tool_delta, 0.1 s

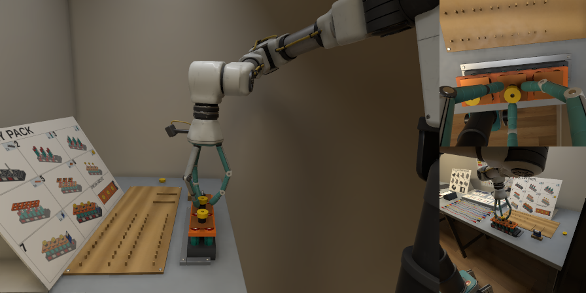R -30 255 558, 0 100 0, 52 0 85, 32, tips 0 -22 199, 19 11 200, -19 11 199. Base. Camera 351, 1 21 98, 100 -5 0

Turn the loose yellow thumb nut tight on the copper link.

R500500500500500498500t500500500i500500500m500500500 B500500500
